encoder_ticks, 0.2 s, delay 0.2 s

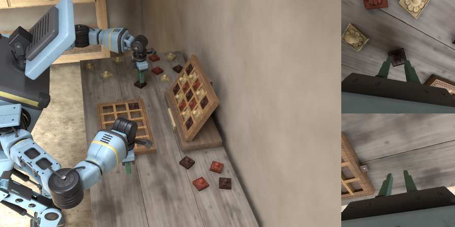R joints 121 61 -89 114 -90 92 53, 468 -305 82, 0 -1 -100, 0 -100 1, 30. L joints 113 42 -82 72 -96 91 -138, 620 324 44, 0 0 -100, 20 -98 0, 36. Torso joints 352. Base. Camera 385 -1309 1238, 18 73 -66, 98 -22 3
3424,2747,1037,3346,1029,3089,2647,30,3336,2524,1112,2871,952,3081,473,36,352,0,0,2048

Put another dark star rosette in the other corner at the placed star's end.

3423,2747,1037,3346,1029,3089,2647,30,3323,2523,1110,2867,946,3067,470,36,352,0,0,2048
